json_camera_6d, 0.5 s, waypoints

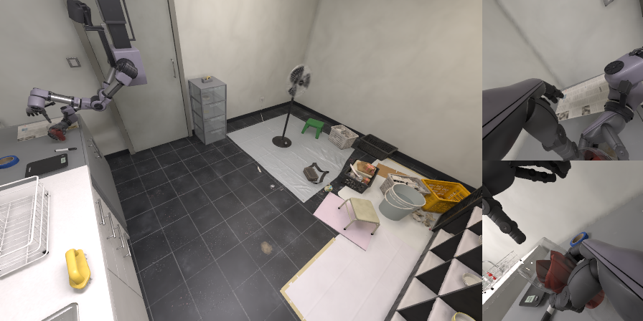R -1401 -200 1402, 58 70 -42, -79 36 -49, 51, tips 15 14 124, 24 82 125, 5 78 125, -13 75 121, -35 78 109. L -1446 -317 1342, -27 59 76, 84 53 -11, 96, tips 15 12 123, 26 -106 124, 5 -106 126, -16 -106 122, -39 -99 105. Base. Camera 1747, 6 -75 -66
{"right": {"position": [-1.401, -0.200, 1.402], "rotation": [0.198, -0.614, -0.764, -0.792, 0.359, -0.493], "gripper": 0.051, "thumb": [0.015, 0.014, 0.124], "index": [0.024, 0.082, 0.125], "middle": [0.005, 0.078, 0.125], "ring": [-0.013, 0.075, 0.121], "little": [-0.035, 0.078, 0.109]}, "left": {"position": [-1.446, -0.317, 1.342], "rotation": [0.471, -0.607, 0.640, 0.839, 0.533, -0.111], "gripper": 0.096, "thumb": [0.015, 0.012, 0.123], "index": [0.026, -0.106, 0.124], "middle": [0.005, -0.106, 0.126], "ring": [-0.016, -0.106, 0.122], "little": [-0.039, -0.099, 0.105]}, "base": [0.000, 0.000, 0.000]}

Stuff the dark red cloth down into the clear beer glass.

{"right": {"position": [-1.398, -0.196, 1.399], "rotation": [0.122, -0.711, -0.693, -0.854, 0.281, -0.439], "gripper": 0.036, "thumb": [0.016, 0.030, 0.122], "index": [0.023, 0.071, 0.125], "middle": [0.005, 0.076, 0.124], "ring": [-0.013, 0.073, 0.121], "little": [-0.034, 0.076, 0.109]}, "left": {"position": [-1.447, -0.317, 1.342], "rotation": [0.471, -0.607, 0.640, 0.838, 0.534, -0.111], "gripper": 0.096, "thumb": [0.015, 0.012, 0.123], "index": [0.026, -0.106, 0.124], "middle": [0.005, -0.106, 0.125], "ring": [-0.016, -0.106, 0.121], "little": [-0.040, -0.102, 0.103]}, "base": [0.000, 0.000, 0.000]}
